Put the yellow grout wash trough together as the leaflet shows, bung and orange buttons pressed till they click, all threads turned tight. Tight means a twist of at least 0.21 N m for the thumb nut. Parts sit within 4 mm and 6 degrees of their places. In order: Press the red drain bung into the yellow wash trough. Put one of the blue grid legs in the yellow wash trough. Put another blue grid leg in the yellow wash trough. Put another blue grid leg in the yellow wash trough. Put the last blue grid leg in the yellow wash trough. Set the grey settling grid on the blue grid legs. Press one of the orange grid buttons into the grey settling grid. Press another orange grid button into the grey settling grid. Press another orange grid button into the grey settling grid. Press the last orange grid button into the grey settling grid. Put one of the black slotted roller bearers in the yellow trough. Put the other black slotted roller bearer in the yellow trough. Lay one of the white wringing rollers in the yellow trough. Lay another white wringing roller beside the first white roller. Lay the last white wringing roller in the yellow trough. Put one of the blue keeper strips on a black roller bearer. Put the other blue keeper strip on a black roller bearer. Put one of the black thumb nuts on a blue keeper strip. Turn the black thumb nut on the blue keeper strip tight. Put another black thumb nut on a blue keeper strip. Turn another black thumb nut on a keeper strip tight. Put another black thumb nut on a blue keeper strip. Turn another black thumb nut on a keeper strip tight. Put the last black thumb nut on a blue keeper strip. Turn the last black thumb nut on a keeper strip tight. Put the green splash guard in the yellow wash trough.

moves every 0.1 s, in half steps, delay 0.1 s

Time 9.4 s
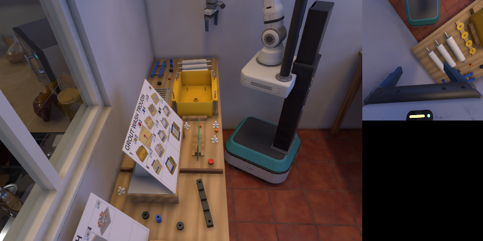C543 R545679671499600500443500418110e607571620

hold
B499500503
B497500510
B495500523
B493500537
R499500498 B490500551
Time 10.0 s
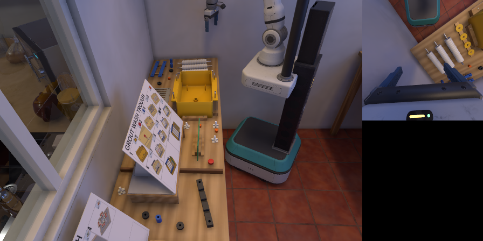C543 R544679666499600500446500416110e608571617

R499500498 B487500565
R501498497 B485500577
R501498497 B484501587
B484502598
B482501609
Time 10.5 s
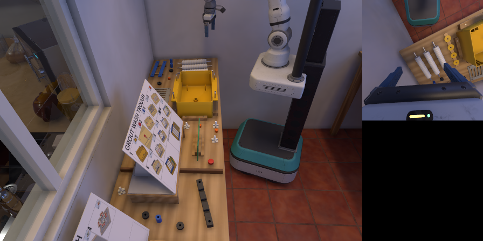C543 R540679647499600500460500408110e610571610

R502498499 B481502619
R501498497500498500500 B482503622
B482503626
B480502629
B481504626
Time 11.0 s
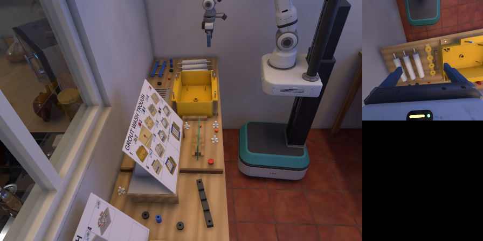C543 R538679613500600500488500401110e616571597

B483507619
R495504496 B482504614
B483505604
B488510588
R493504492 B489509576
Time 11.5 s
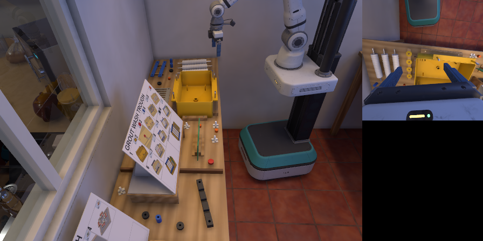C543 R544678580499600499515499401110e623571586

B490507562
R503496510498502501500 B494510547
B497511533
R497504499 B501510524
R502498508 B507510523
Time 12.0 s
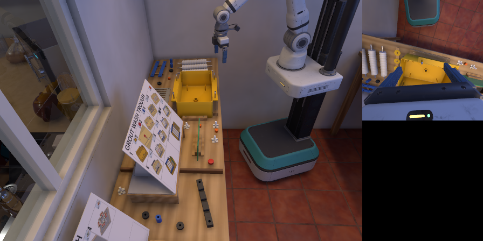C543 R548679566500600500526500403110e628571580

B513511525
B518510526
B524510529
B530511532
B534510537
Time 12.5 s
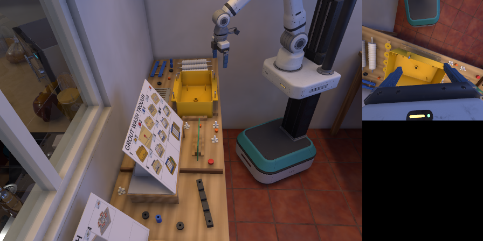C543 R545678550499600499537499407110e623571574

B538510546
B542511554
B546512564
R500502496 B548512572
B552514577
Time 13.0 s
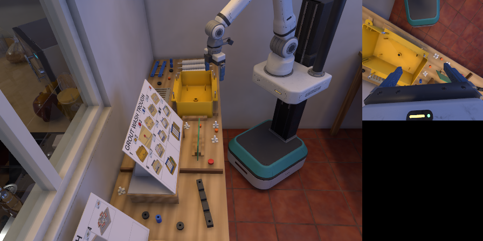C543 R535679515500600499556499417110e605571554

B557517581
R500504488 B556515584
B555514584
B559519575
B558520576
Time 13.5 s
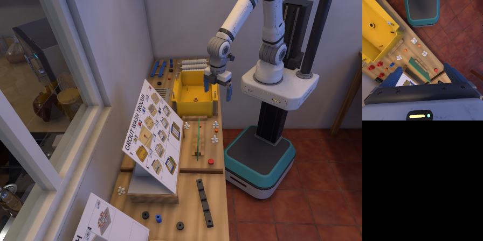C543 R537678465500600499578499438110e592571523

B554517577
B556521575
B554524571
B548520571
B545523568
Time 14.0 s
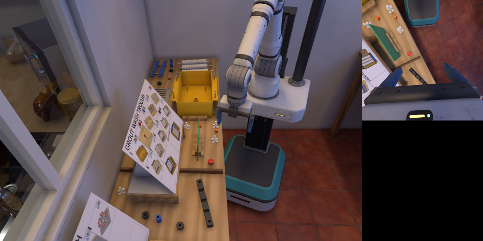C543 R549679422500600500592500461110e586571498

B543527556
B538527559
B534527558
B532532544
R505504493 B527532539
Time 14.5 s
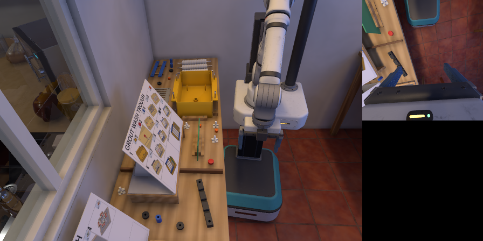C543 R565678393501600499598499482110e586571472

B521531535
B516534523
R502500499 B511535513
B506536506
R496498505 B502537496
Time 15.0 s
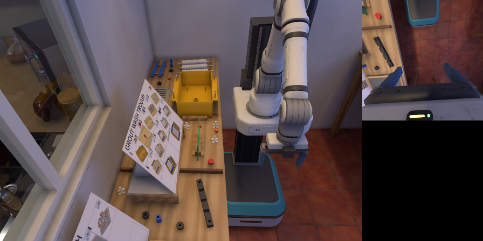C543 R578679377500600499600500495110e589571458

hold
hold
hold
hold
hold
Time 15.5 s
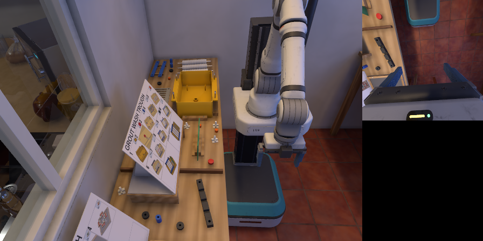C543 R576679378501600499600499493110e588571457

hold
hold
R500502500 B500500500
R500512500e500512500
R500524500e500526500
R500536500e500538500
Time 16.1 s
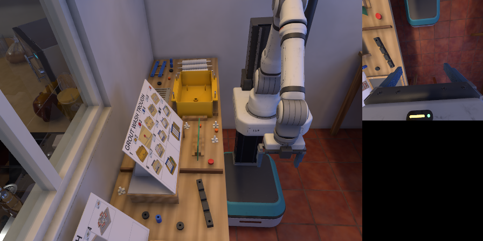C543 R576681378501600499600499493110e588572457

R500546500e499542498
R500552500e500544496
R500548500e499542498
R501542502e500542500
R501540502e501542502
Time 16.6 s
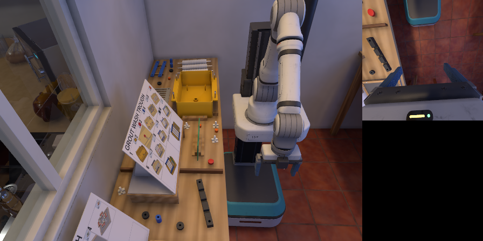C543 R576693378500600499600499493110e588583456

R500540500e501542502
R500540500e500542500
R498540501e500542500
R500542500e500542500
R500544500e500542500
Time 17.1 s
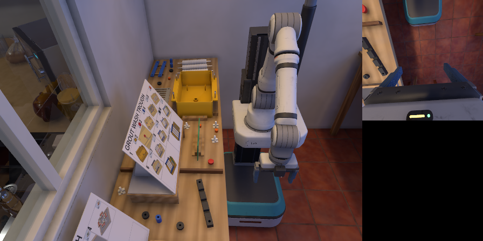C543 R576704378500600499600499493110e588595456

R500542500e500542500
R500540500e500542500
R500538500e501542502
R500534500e500540504
R500524500e501534506
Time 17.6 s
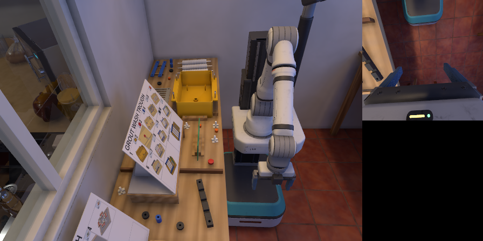C543 R576716378500600499600499493110e588606456

hold
hold
hold
hold
hold
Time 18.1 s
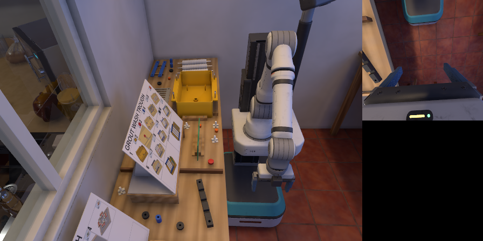C543 R576718378500600499600499493110e588610457

R477502525500480500460
R456504551500460500460
R437504571500444500460
R429504581502436499460
R423506587502432499460
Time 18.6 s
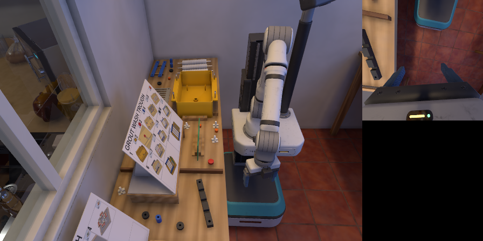C543 R563718391501600499595499531087e586608466

R420506589500430500460
R420506589501428502461
R421506588501428502500
R421506588501428502500
R421508588501430502500
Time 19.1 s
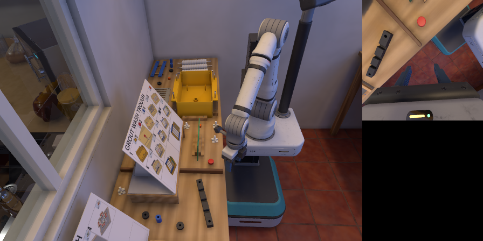C543 R544720413501600499562500579055e586607475

R424510584501432502500
R431512575501438502500
R445514560501452502500
R460520542501466502500
R480526521501482502500
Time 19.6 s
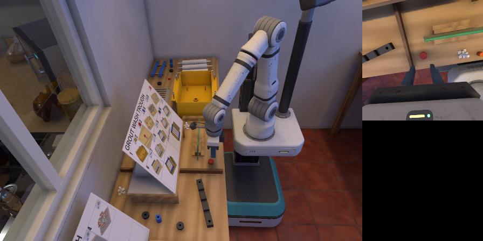C543 R526723432500600499512501599039e583606479

R492528507
R498520501
R500508500500500500500
hold
hold
hold
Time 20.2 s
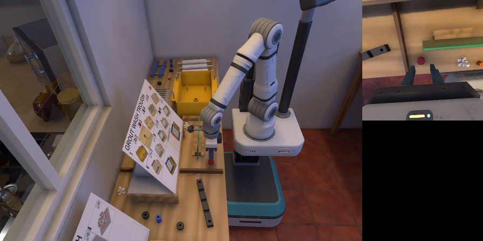C543 R525728434500600500507500600039e580607477

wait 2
R497532495
R497562490
R498566492
R499548498
R500524500500500500500
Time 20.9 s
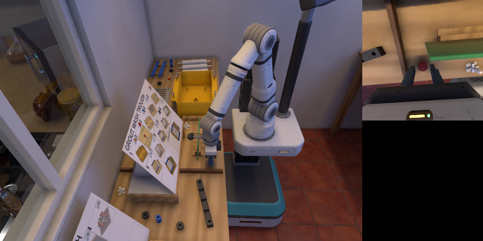C543 R524739432500600500507500600039e573609471

R499508498
hold
hold
R500500500500500500461
hold
hold
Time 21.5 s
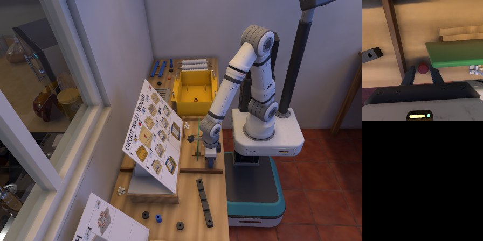C543 R524741432500600500507500600039e570610469

hold
hold
hold
hold
hold
R500462500
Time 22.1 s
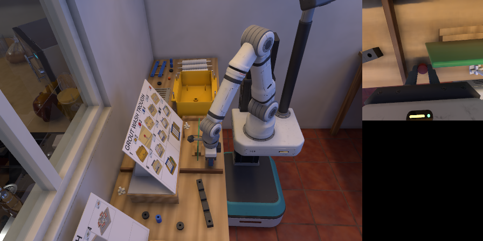C543 R524741432500600500507500600026e570610469

R499422503
R496390509500502500500
R491378517500504500500
R485376530500508500500
R480382544502512499500
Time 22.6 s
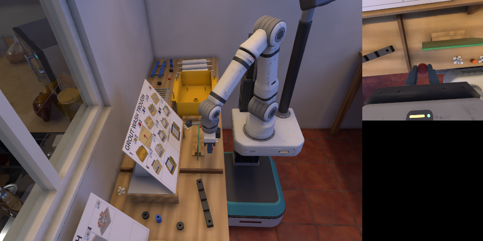C543 R522713436500600499510501599026e587606483

R467398566502516499500
R458418587502522499500
R450448605502526499500
R446476613502530499500
R444496618503530501500
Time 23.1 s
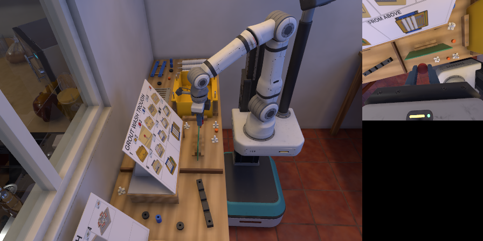C543 R513695456501600499528500596026e595606488

R449506623503530501500
R458510626501532502500
R469512629501532502500
R480512632503532501500
R489510632503532501500
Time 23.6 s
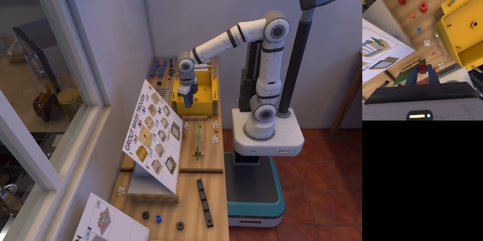C543 R502697489500600499554501584026e590606487

R501510632502532499500
R512510632502532499500
R521512631502532499500
R527516630503530501500
R530530626503530501500
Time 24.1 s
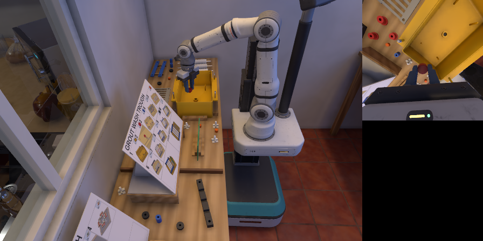C543 R504699524500600499576501565026e584606490

R531546621502528499500
R525570606502524499500
R521592587502520499500
R515606558502514499500
R509608534502508499500
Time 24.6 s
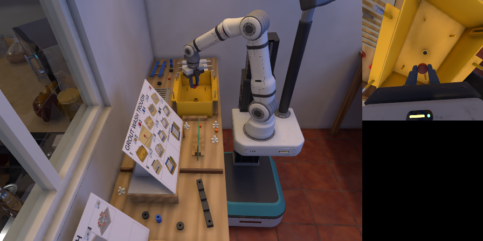C543 R510716552500600499588500547026e574608501

R504586514
R502560503
R500530500
hold
hold
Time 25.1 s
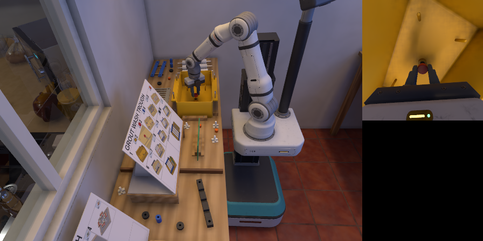C543 R511733555501600500589500545026e565612510

hold
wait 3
R500510500501500502500
R500520500
R500522500501500502500
R498518501
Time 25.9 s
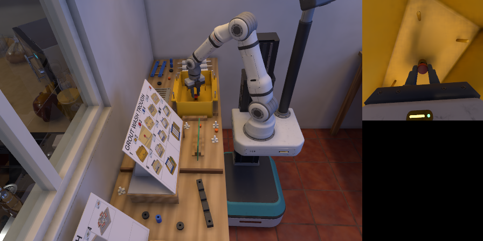C543 R511735555500600500589500545026e564613511

R500516500
R500516500
hold
hold
R500508500
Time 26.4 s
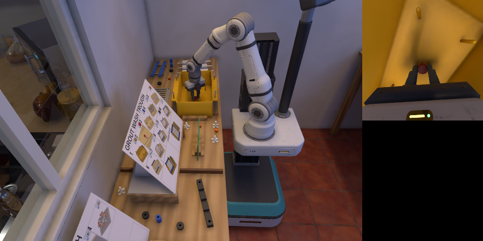C543 R511739555499600500589500545026e562614513

R500516500
R500522500
R500528500
hold
hold
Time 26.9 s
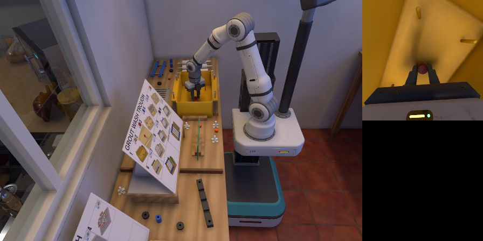C543 R511739555499600501589501545026e562614513

R498512501
R498498501
R498496501
hold
R500494500
hold
R500494500500500500510
R500494500500500500508
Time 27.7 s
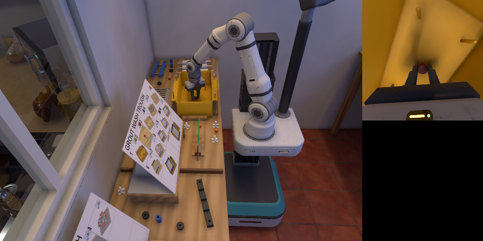C543 R511739555499600500589501545026e562614513

hold
hold
hold
hold
R501464497
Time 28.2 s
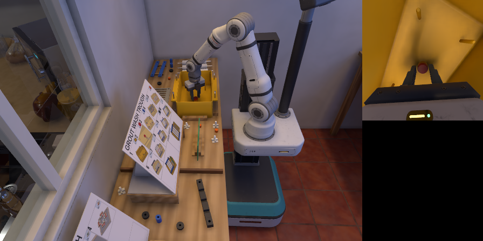C543 R511738555499600501589501545034e562614512

R498424492497498499500
R487396473496494498500
R471392454493488495500
R458406427489482493500
R447426408486476492500
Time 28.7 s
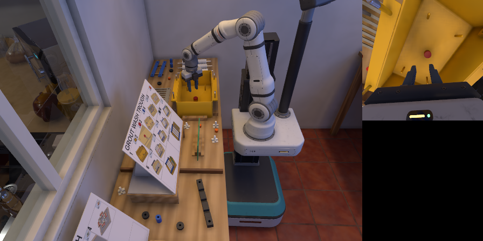C543 R507716548501600497586500550034e570610504

R438448395484472488500
R435464389483470487500
R433482386482470485500
R432498384484470484500
R435524389485470486500
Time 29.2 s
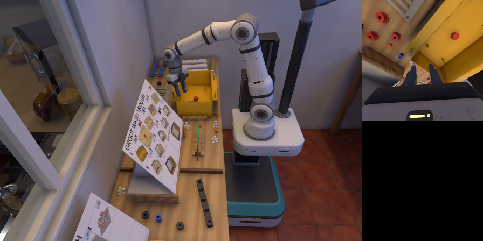C543 R491705519515598485571500571034e564611499

R441548400487474486500
R458576427489480490500
R471594454493488492500
R488582479
R496558493
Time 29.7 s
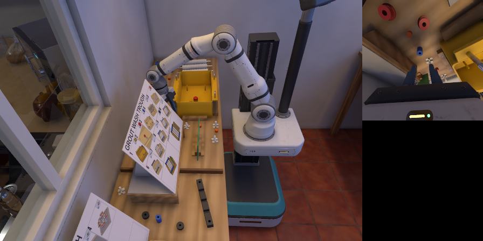C543 R479724499529594481556499583034e541621496

R499530498
hold
R500502500
hold
hold
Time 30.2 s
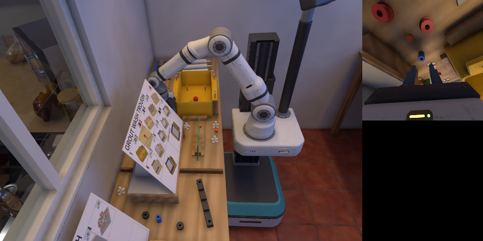C543 R479728499528594481557500583034e540622496

hold
hold
R499530498500498500500
R497560495497498499500
R495564496
R497546499
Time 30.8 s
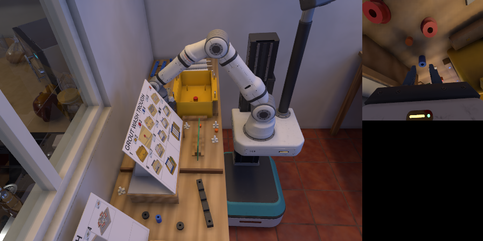C543 R479736498529594480556500583034e536624497

R500524500
R500508500
hold
R502498499500498500466
hold
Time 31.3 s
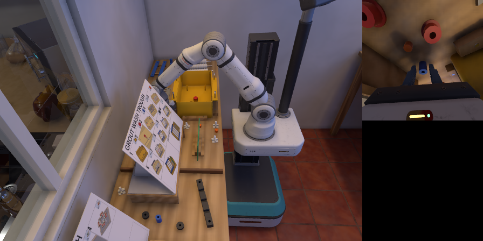C543 R478740498529594480555501583032e533626498

R500500500
hold
hold
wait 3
R500462500500502500500
R501422502500504500500
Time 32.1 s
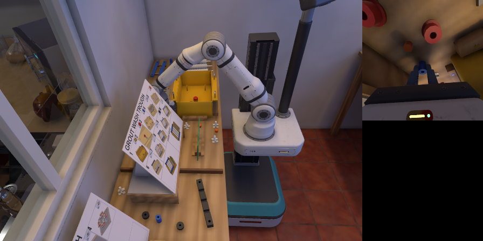C543 R479740498529594480555500583020e534625497

R506390506501512502500
R509382511502524499500
R515388521501546497500
R519404533499566498500
R524432541500580500500
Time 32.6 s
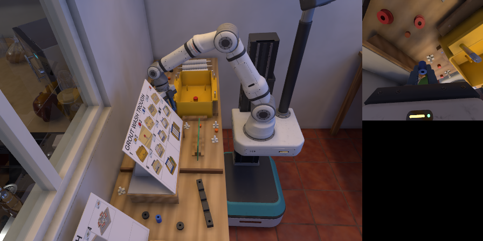C543 R480714501524594476571500571020e548617497

R526456545500590500500
R526470548500594500500
R527472549500594500500
R527472549502594499500
R525474550501594497500
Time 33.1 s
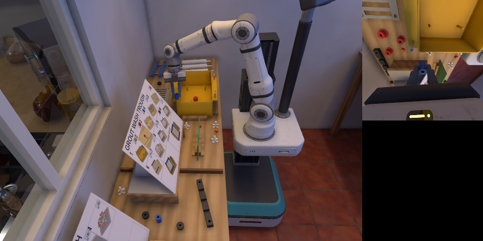C543 R488700515495594465599501487020e570609498

R523486551500590500500
R522506550500582500500
R519542540502568499500
R513576530502552499500
R508598518500532500500
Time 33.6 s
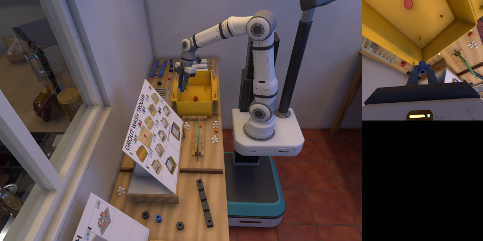C543 R493703527473594477564500423020e579607496

R505604509500516500500
R502584503
R500556500
R502528499
hold
